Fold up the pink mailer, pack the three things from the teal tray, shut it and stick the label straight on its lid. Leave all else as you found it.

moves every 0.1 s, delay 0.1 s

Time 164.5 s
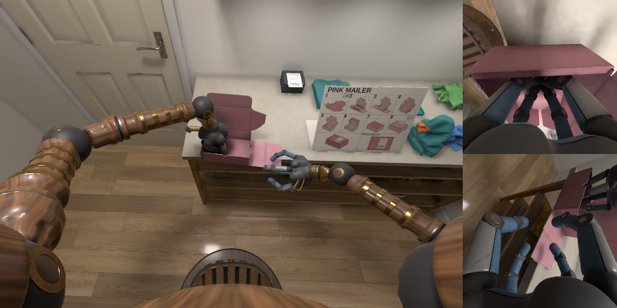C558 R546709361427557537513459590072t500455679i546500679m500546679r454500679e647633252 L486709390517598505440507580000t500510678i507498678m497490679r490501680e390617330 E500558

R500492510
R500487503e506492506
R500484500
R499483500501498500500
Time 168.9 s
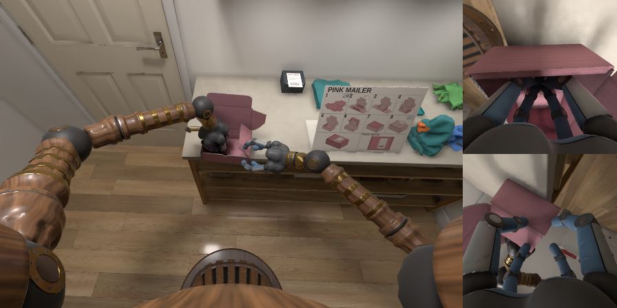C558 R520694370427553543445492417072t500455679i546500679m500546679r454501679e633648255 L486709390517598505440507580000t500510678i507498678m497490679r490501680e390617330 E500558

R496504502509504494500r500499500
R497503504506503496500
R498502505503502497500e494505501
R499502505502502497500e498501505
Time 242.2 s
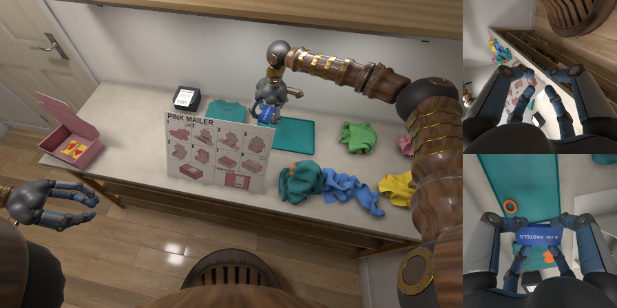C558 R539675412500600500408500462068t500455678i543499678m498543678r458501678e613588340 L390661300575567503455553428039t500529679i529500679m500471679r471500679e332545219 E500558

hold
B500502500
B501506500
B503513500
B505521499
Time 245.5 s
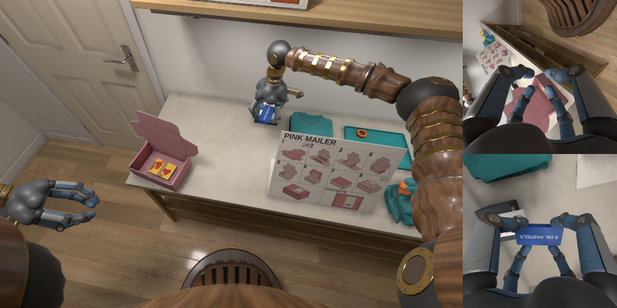C558 R539675413500600500408500462068t500455678i543499678m499543677r458501678e613588340 L390661300574567503455553428039t500529679i529500679m500471679r471500679e331545219 E500558

hold
hold
hold
R490499494500504500500
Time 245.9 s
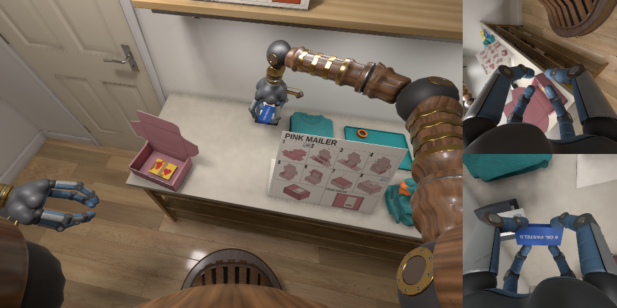C558 R539675412500600500408500462068t500455678i543499678m499543677r458501678e613588340 L390661300575567503456553428039t500529679i529500679m500471679r471500679e332545219 E500558

R477500489500508500500
R465500484500512500500
R458500478500515500500e480505508
R458500468500518500500e483506506
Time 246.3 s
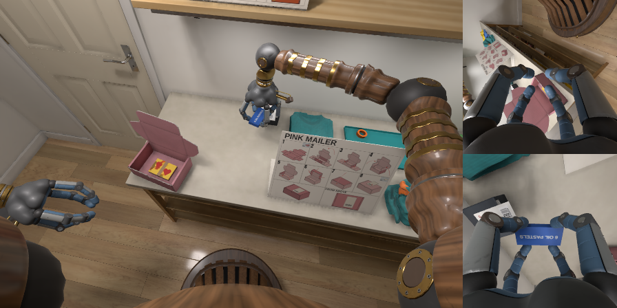C558 R527675407500600500403500476068t500455678i543499678m499543677r458501678e609590342 L390661300575567503456553428039t500529679i529500679m500471679r471500679e332545219 E500558

R463501459500521500500e489510502
R474502451500522501500e498514497
R483502446500522501500e504514494
R488502443500523501500
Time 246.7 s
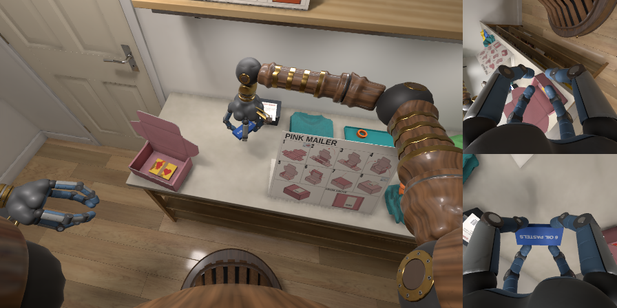C558 R513676389500600501400500507068t500455678i543499678m499543677r458501678e606594342 L390661300575567503456553428039t500529679i529500679m500471679r471500679e332545219 E500558

R489502442499523500500
R488503443499522500500
R486503444499521500500e497520493
R479503447499521500500t500508497m508491497e487521497
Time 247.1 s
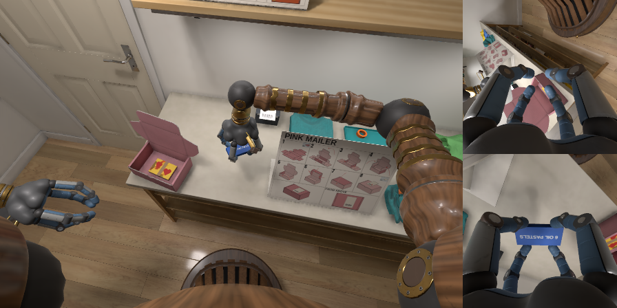C558 R507677364500600501409500541068t500455678i543499678m499543677r458501678e608602338 L390661300575567503456553428039t500529679i529500679m500471679r471500679e332545220 E500558

R471503452499520500500e477522501
R463503457499519500500e465522505
R457503461499518500500e458521506
R455503464499517501500e454520504
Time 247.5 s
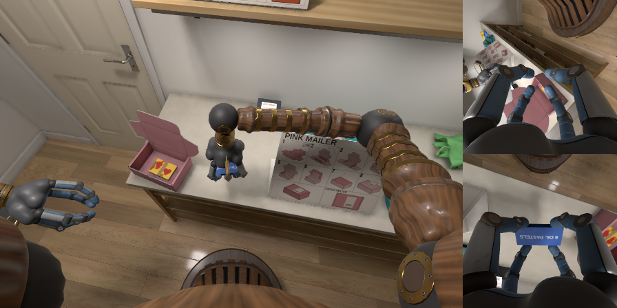C558 R492679344500600501425500566068t500455678i543499678m499543677r458501678e599612338 L390661301574567503455553428039t500529679i529500679m500471679r471500679e332545220 E500558

R455503466500516501500e452519503
R453503475500515500500e449516503
R451503488500514501500e448511502
R453503505500510501500e452503503
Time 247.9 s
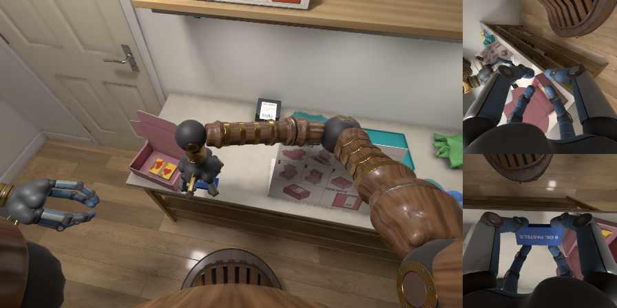C558 R471680332501600500444500583068t500455678i543499678m499543677r458501678e577620340 L390661301574567503455553428039t500529679i529500679m500471679r471500679e332545220 E500558

R456503518500507501500e456497504
R458502524500505501500e459493505
R459502526501505501500e460490504
R459501527501505502500e460490502
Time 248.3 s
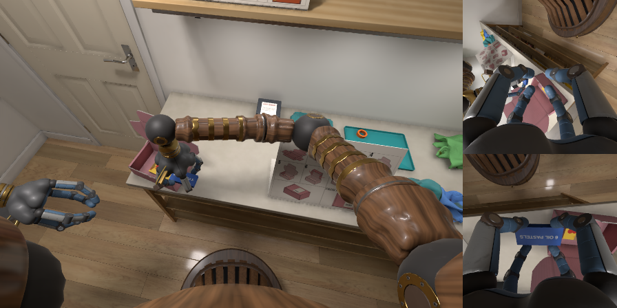C558 R452682339501600499453501588068t500455678i543499678m499543677r458501678e557619341 L391661301574567503455553428039t500529679i529500679m500471679r471500679e332545220 E500558

R459501527501504502500e459488501
R461501526501504501500e460488499
R465501524501504501500e462488498
R473500519502503502500
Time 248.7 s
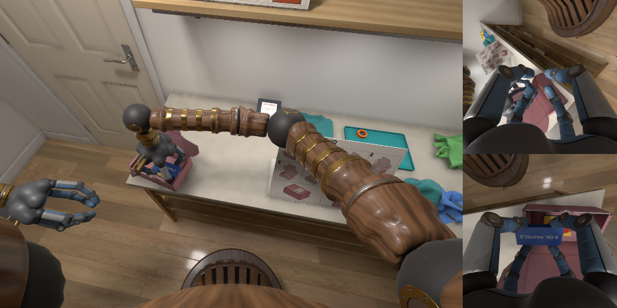C558 R434684350501600499460502592068t500455678i543499678m499543677r458501678e539615342 L391661300574567503455553428039t500529679i529500679m500471679r471500679e333545220 E500558

R482499513502502502500
R493499507
hold
hold
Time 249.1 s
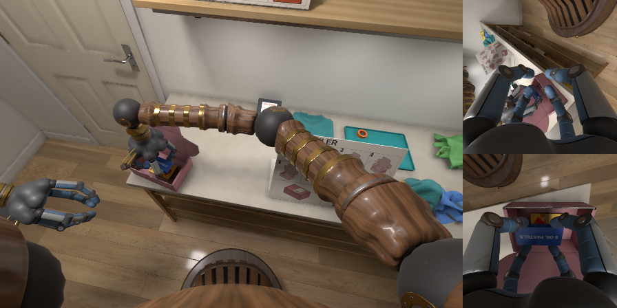C558 R427684355500600500463500593068t500455678i543499678m499543677r458501678e531612341 L391661300575567503455553428039t500529679i529500679m500471679r471500679e333545220 E500558

R501498500
hold
hold
R499507505
R497515510
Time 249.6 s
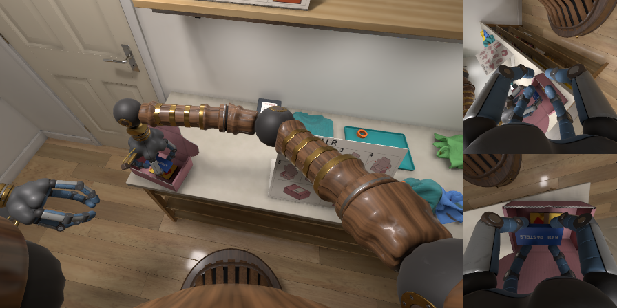C558 R427684356500600500462500593068t500455678i543499678m499543677r458501678e531612341 L391661300575567503456553428039t500529679i529500679m500471679r471500679e333545220 E500558

R496519512
R496520511
R499520507
R501519502e494503496
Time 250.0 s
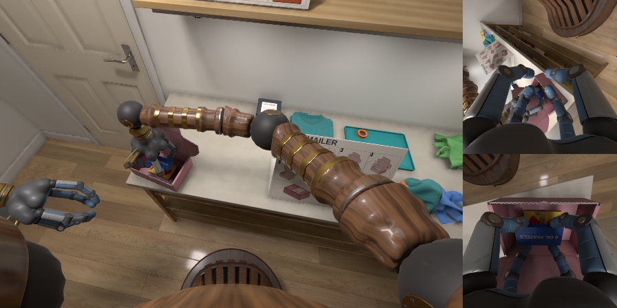C558 R425692361500600500462500593068t500455678i543499678m499543677r458501678e527613339 L391661300574567503455553428039t500529679i529500679m500471679r471500679e333545220 E500558

R502516500
R502514500
R502512500
R501510499
